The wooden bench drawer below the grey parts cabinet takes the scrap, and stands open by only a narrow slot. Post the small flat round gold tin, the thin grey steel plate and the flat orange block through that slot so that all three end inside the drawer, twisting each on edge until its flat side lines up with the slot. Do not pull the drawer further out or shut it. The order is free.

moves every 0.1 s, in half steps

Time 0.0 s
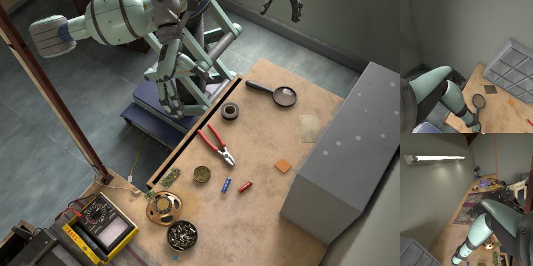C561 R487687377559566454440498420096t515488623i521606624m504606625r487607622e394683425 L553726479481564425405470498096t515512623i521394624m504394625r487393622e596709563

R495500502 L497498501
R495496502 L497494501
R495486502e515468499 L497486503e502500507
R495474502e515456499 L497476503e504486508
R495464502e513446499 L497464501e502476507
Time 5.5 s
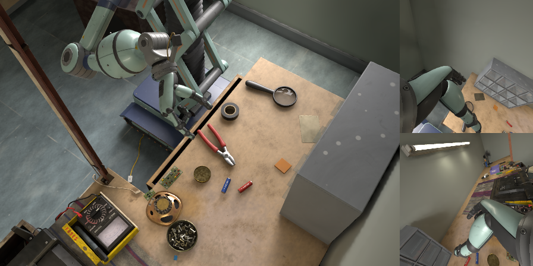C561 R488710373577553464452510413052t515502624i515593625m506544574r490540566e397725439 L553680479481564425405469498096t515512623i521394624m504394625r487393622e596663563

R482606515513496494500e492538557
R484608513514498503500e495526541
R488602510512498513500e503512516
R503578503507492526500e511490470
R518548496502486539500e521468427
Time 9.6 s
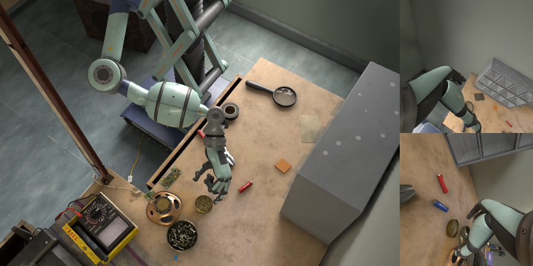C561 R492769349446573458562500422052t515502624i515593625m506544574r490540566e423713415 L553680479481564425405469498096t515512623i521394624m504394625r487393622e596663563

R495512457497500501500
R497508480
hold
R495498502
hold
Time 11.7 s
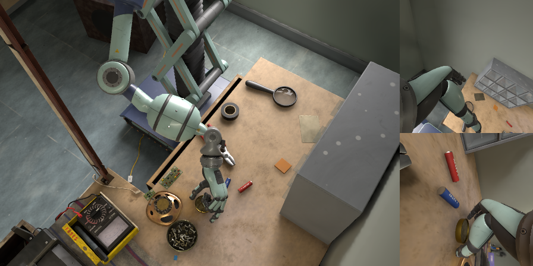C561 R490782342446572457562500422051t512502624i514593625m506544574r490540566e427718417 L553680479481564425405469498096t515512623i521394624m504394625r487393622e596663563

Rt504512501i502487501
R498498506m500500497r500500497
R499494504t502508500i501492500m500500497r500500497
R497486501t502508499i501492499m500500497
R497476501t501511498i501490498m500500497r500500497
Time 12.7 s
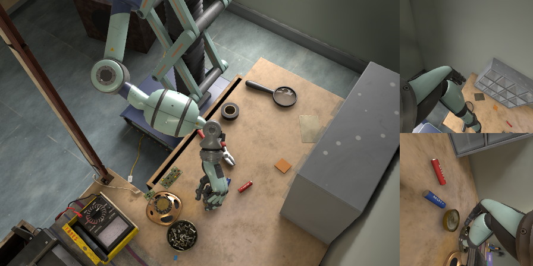C561 R490773343446572457562500422012t516528623i516566623m507544564r490542557e424714416 L553680479481564425405469498096t515512623i521394624m504394625r487393622e596663563

hold
Rr500499506
Rr500500502
hold
R500492504t500497500i500502500 L497498503
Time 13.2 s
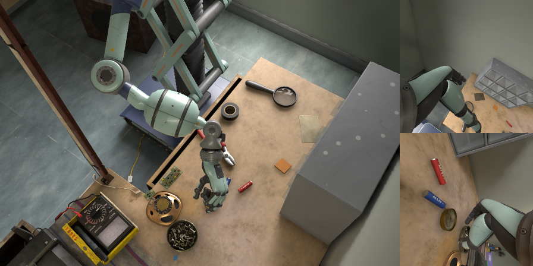C561 R490773343446572457562500422024t515520624i515574625m507544574r490540566e424714416 L553680479481564425405469498096t515512623i521394624m504394625r487393622e596663563

R508476507t500494500i500506500
R517468511t500491500i500509500
R529480519t500490500i500510500
R538498523t501489500i500510500
R535510522t501490500i500509500
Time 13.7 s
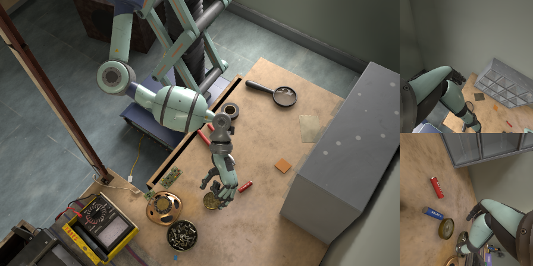C561 R497769346446572457562500422042t515508624i515586625m507544574r490540566e428715415 L553680479481564425405469498096t515512623i521394624m504394625r487393622e596663563

R524512515t500493500
R510504508
hold
L495498502
hold
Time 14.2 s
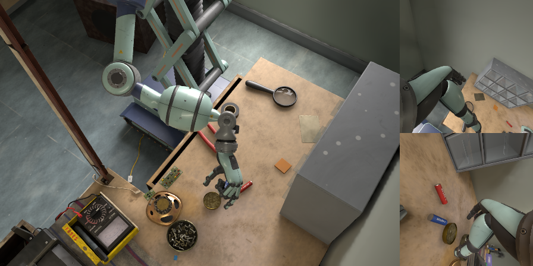C561 R500770348446572457562500422052t515501624i515592625m507544574r490540566e431717416 L553680479481564425405469498096t515512623i521394624m504394625r487393622e596663563

R494504500
R486518493
R477530487
R478538490
R483538494
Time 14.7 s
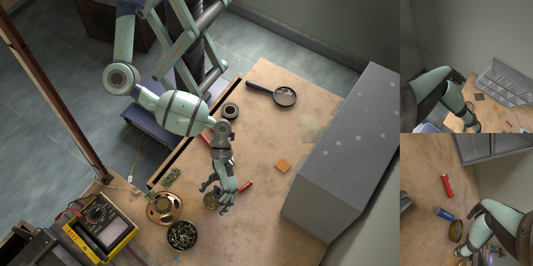C561 R497777346446572457562500422052t515501624i515592625m507544574r490540566e430719417 L553681479481564425405469498096t515512623i521394624m504394625r487393622e596664564

R490534498
R494524500
hold
R495506502t502501500
Rt503501500
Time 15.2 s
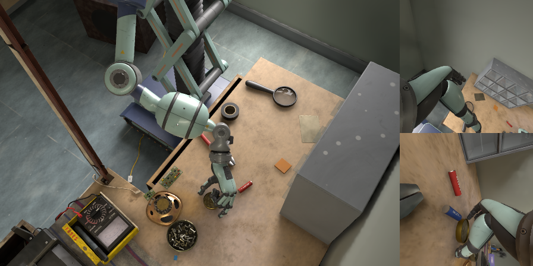C561 R496781345446572457562500422053t513500624i514592625m507544574r490540566e431720418 L553680480481564425405469498096t515512623i521394624m504394625r487393622e596663564

hold
Rt503504501i501498501
R498502506t502506501i501495501
R500500506t502510501i501490501m500500498r500500498
Rt503513500i502486500m500500497r500500497
R499498504t503511500m500500497r500500497
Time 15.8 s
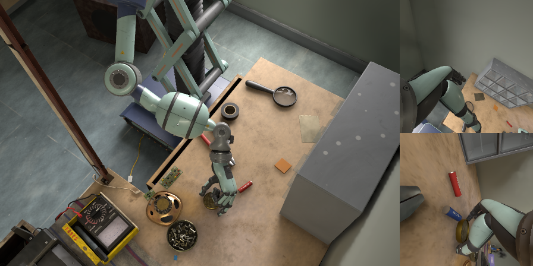C561 R496781345446572457562500422041t513508625i514585626m507544572r490540564e431721418 L553681479481564425405469498096t515512623i521394624m504394625r487393622e596664564

R498494506t503510499i502489499m500500497r500500497
R497490503t502511499i501488499m500500497r500500497
R497480501t501511499i500489499m500500497r500500497
R497470501t500511499i500489499m500500497r500500497
R497462501t500512499m500500497r500501497
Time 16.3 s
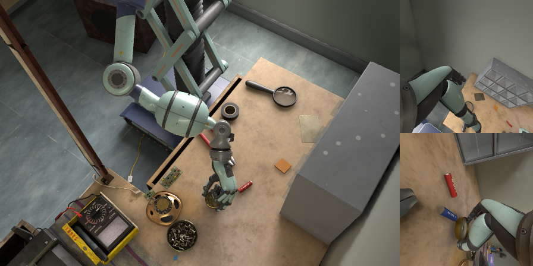C561 R497778346446572457562500422029t515516624i515576625m507544568r490540560e430719418 L553681479481564426405469498096t515512623i521394624m504394625r487393622e596664564

R497464503t500513498i501489498m500500497r500501497
R497478503m500500497
R496494500499500502500
R497498501i502488498m500501498r500501499
hold
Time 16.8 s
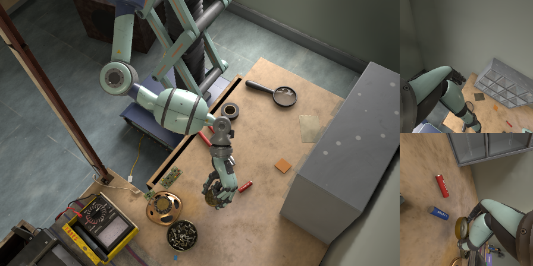C561 R496773346446572457563500422028t514517624i515576625m507544564r490541557e429718417 L553680479481564425405469498096t515512623i521394624m504394625r487393622e596663563

R497502503
R496516500
R494526500
R494530500e531512503
R496528500
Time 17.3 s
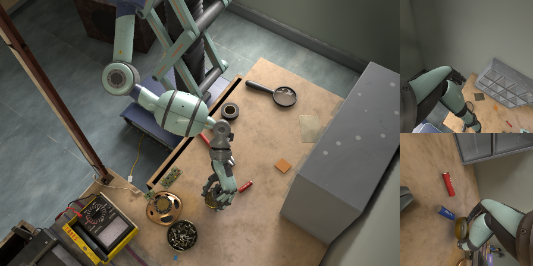C561 R496778345445572457562500422029t514517624i515576625m507545563r490542556e430719417 L553681479481564425405469498096t515512623i521394624m504394625r487393622e596664563

R496516500
R497510503t500507499i500492499r500501500
Rt500502500i500498500r500501500
Rt500499500i500501500r500499500
Ri501501500r500499500
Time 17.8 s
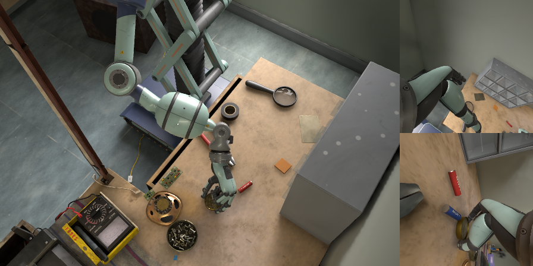C561 R496781345446572457562500422031t514515624i515577625m507545563r490542556e431720418 L553680479481564425405469498096t515512623i521394624m504394625r487393622e596664563

Ri501501500
Rt501499500i501501500
Rt501496500i501504500
Rt501492500i501509500m500499504r500499504
Rt501488500i500513500m500499506r500499505
Rt501490500i500513500m500500506r500500506
Rt501493500i500509500m500500506r500499506
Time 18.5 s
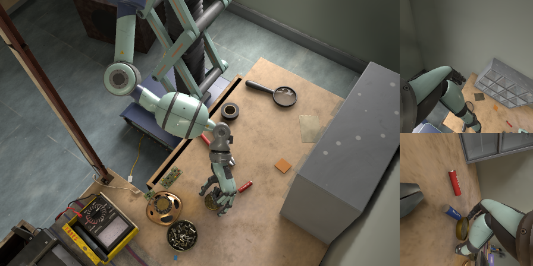C561 R496781345445572457562500422049t514504624i515590625m507544568r490541561e431720418 L553681479481564425405469498096t515512623i521394624m504394625r487393622e596664563

Rm500500505
R499498504t501502500i500499500m500499504
R507498511t501510501i500491501m500500501
R512498513t502514501i501486501m500500497r500500497
R507500509t502513500i501487500m500500497
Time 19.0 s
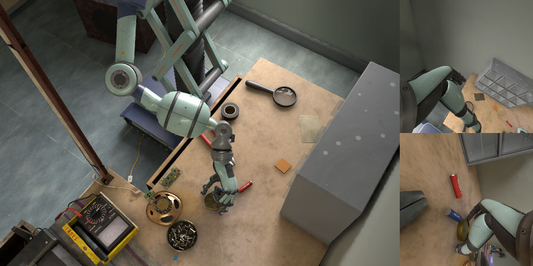C561 R498781347445572457562500422041t514509625i515586626m507544572r490540565e432720418 L553680479481564425405469498096t515512623i521394624m504394625r487393622e596664563

R500500504m500500497r500500497
Rt501502500i500497500m500500497r500500497
Rt501502500i500499500m500500497
Rt501499500i500501500r500501499
R494502500m500500501r500501501
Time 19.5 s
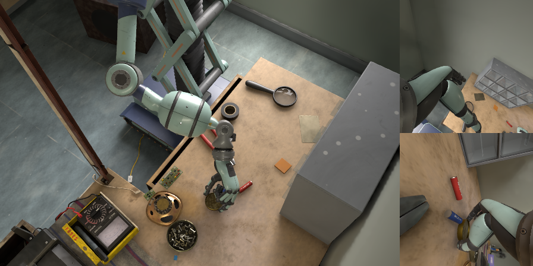C561 R498781347445572457562500422033t514514625i515581626m507544567r490540560e432721418 L553680479481564425405469498096t515512623i521394624m504394625r487393622e596664563

R494504500t501502500i500498500m500500503r500500503
Rt502507499i501493499m500500502r500500502
Rt502513499i501488499m500500498r500501498
Rr500500497
Rt502513499i501488499m500500497r500500497
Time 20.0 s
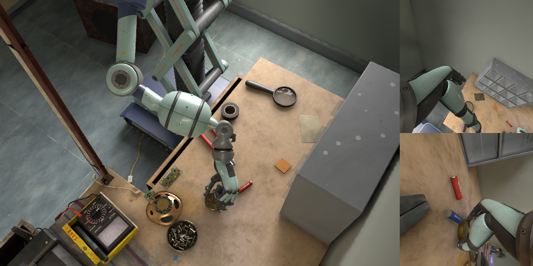C561 R498781347446572456562500422031t513516625i514580625m507544567r490541560e432721418 L553680479481564425405469498096t515512623i521394624m504394625r487393622e596664563

Rt502513498m500500497r500501497
R494500500i502487498m500500497r500501497
R494496500
R496488500m500501498r499501499
R497478501
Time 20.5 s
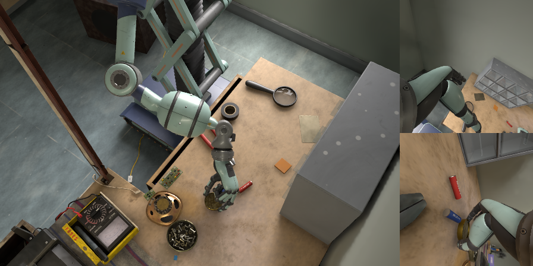C561 R498780347445572457563500422031t514516624i515579625m507544563r490542556e432720418 L553681479481564426405469498096t515512623i521394624m504394625r487393622e596664563

R497468501
R497462503
R497466503
R497480501
hold
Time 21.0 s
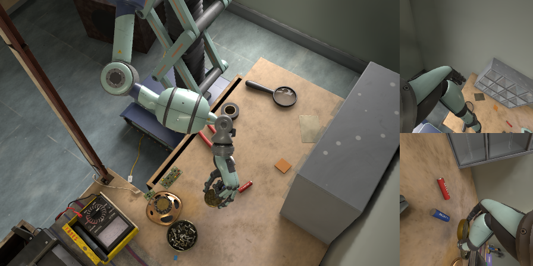C561 R498773347446572457563500422031t514516624i515579625m507545563r489543556e430717416 L553680479481564425405469498096t515512623i521394624m504394625r487393622e596664563

hold
R494480521501508485500
R493462542505518470500
R489462558507526460500
R488470566507528458500
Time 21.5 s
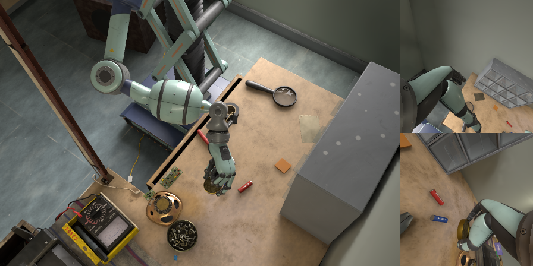C561 R497767355456583465552491415031t514516624i515579625m507545563r489543556e423716417 L553681479481564425405469498096t515512623i521394624m504394625r487393622e596664563

R488476572506530455500
R488480577504532455500
R488486579504532456500e481520521
R487490581504532456500
R486494582504534456500
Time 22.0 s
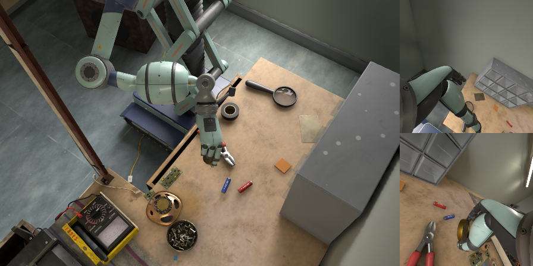C561 R495763378490597478514480403031t514516624i515579625m507545563r489543556e411718423 L553681479481564426405469498096t515512623i521394624m504394625r487393622e596664564

R487498585502534456500
R488502583502532456500
R488504583502532456500
R486508582499532457500
R486512582497532456500e496554567
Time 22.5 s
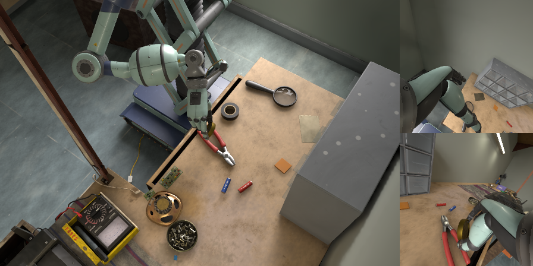C561 R493764401525594476475483405031t514516624i515579625m507545563r489543556e403729438 L553681479481564426405469498096t515512623i521394624m504394625r487393622e596664564

R487516581497532456500e497550571
R488518579495530456500e498548580
R490524573495528456500e498544585
R491530565494526459500e499538581
R492534550494522464500
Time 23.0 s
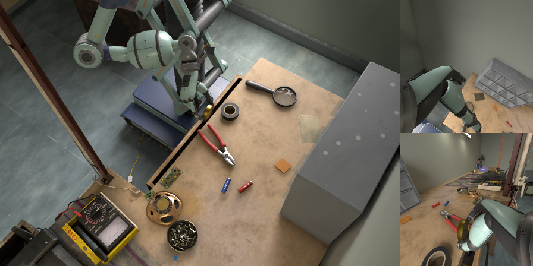C561 R492770420551577462445496417031t514516624i515579625m507545563r489543556e397739462 L553680479481564425405469498096t515512623i521394624m504394625r487393622e596664564

R493536536495516473500
R495524519497508484500
hold
hold
hold
R494522504
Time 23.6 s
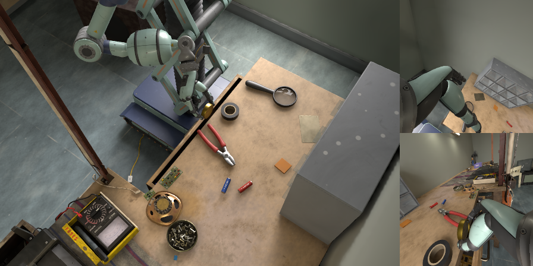C561 R492774423557571458440500420031t514516624i515579625m507545563r489543556e395740470 L553681479481564426405469498096t515512623i521394624m504394625r487393622e596664564

R492546505
R492556504e517512500
R495556502e521514495
R496548500e522514498
R497538501e522514500
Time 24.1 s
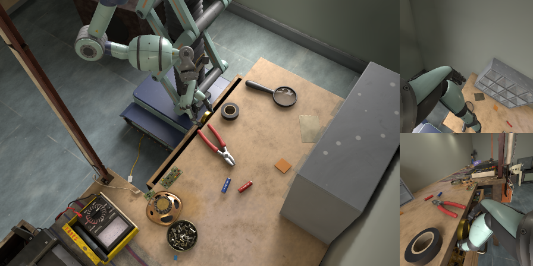C561 R491788423557571457440500420031t514516624i515579625m507545563r489543556e396741472 L553681479481564426405469498096t515512623i521394624m504394625r487393622e596664564

R497520503
hold
hold
hold
Ri501489499r500500499
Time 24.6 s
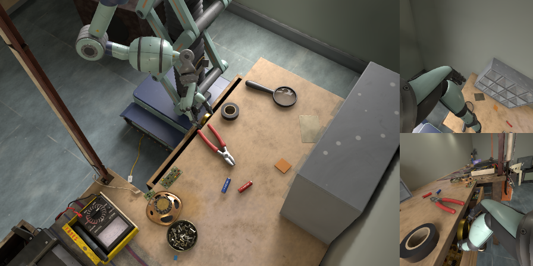C561 R491790423557571457440500420031t514516624i515579625m507545563r489543556e396741472 L553681479481564425405469498096t515512623i521394624m504394625r487393622e596664564

Rt501509500i500494501
Rt501497502i500506502m500500503r500500501
Rt501484501i500515501m500499507r501499505
Rt500477499i500523497m500499509
Rt500481498i500518497m500499508r500497507
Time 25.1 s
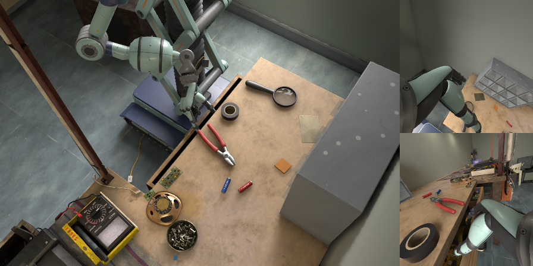C561 R491790423557571457440500420053t515502626i515596626m507544570r490542560e396741472 L553681479481564425405469498096t515512623i521394624m504394625r487393622e596664564

Rt500486497i500510497r500498506
Ri500503499
hold
hold
hold
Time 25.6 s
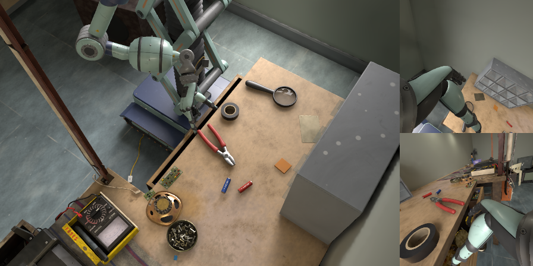C561 R491790423557571457440500420071t515488623i515605624m507543574r490540566e396741472 L553681479481564425405469498096t515512623i521394624m504394625r487393622e596664564

hold
hold
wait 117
R500468500
R503434499
R511414498506494502500e513500466
